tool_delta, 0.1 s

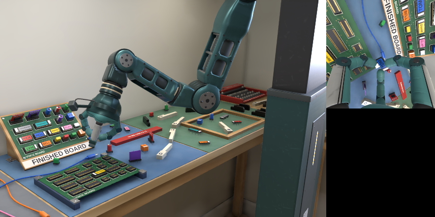R -190 397 1007, -33 91 26, 8 -25 97, 21, tips 0 -19 136, 16 9 136, -16 9 136. Base. Camera 469, 1 28 96, 100 -2 0

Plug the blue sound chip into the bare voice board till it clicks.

R497430491513484509486t500501500i496498498m501499499 B500500500
